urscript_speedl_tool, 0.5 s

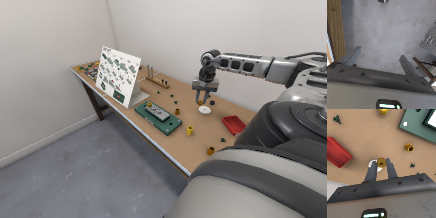R 190 370 503, 0 100 1, -98 0 21, 26. L -424 122 66, 0 100 0, -70 0 -72, 110. Base. Head -46 40. Camera 1265, 0 64 76, 100 0 0

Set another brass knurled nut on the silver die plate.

speedl(in_tool([0.105, 0.248, 0.017, 0.00, 0.00, -1.22]), a=5) # right
rq_move(254) # right
speedl(in_tool([0.000, 0.000, 0.000, 0.00, 0.00, 0.00]), a=5) # left
rq_move(0) # left
set_base([0.000, 0.000, 0.000])
set_head([0.00, 0.00])
